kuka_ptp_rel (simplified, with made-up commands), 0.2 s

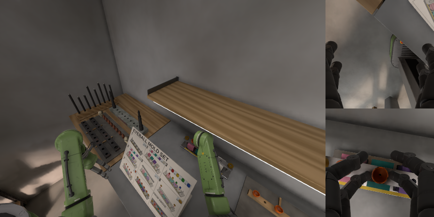R joints -5 -16 63 65 132 98 -90, 611 -226 99, 53 -26 -81, -45 -89 0, 34, tips 19 -25 147, 18 25 146, -18 22 146, -18 -22 146. L joints 32 -39 96 61 75 -165 133, 370 380 136, 0 0 -100, 0 -100 0, 126, tips 18 74 147, 18 -74 147, -18 -74 147, -18 74 147. Torso joints 731. Base. Camera 120 7 743, 80 6 -59, 7 -100 0

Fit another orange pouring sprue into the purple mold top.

R: PTP_REL {A1 -0.04, A2 -0.01, A3 0.16, A4 0.02, A5 -0.12, A6 0.23, A7 -0.12}
R: GRIP(33.9)
R: SET_middle({middle_x 0.0, middle_y 1.2, middle_z 1.1})
R: SET_ring({ring_x 0.0, ring_y -1.2, ring_z 0.3})
